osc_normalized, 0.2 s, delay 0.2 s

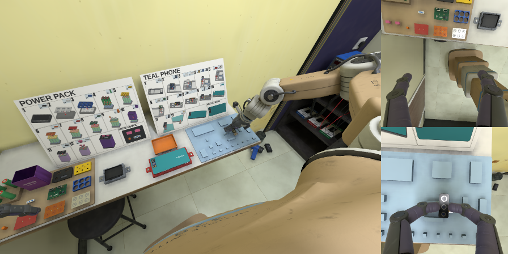R 388 -466 34, 34 -5 -94, -14 -99 0, 13, tips 0 -16 130, 0 14 131. L 328 306 236, 0 0 -100, 0 -100 0, 126, tips 0 75 146, 0 -74 147. Base. Head -30 50. Camera 84 -41 619, 55 -33 -77, -51 -86 0

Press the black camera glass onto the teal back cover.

[0.030, 0.344, 0.023, 0.000, 0.000, 0.000, 1.00, 0.000, 0.000, 0.000, 0.000, 0.000, 0.000, 0.000, 0.000, 0.000, 0.000, 0.000, 0.000, -1.00, 0.000, 0.000, 0.000, 0.000, 0.000, 0.000, 0.000, 0.000, 0.000, 0.000, 0.000]
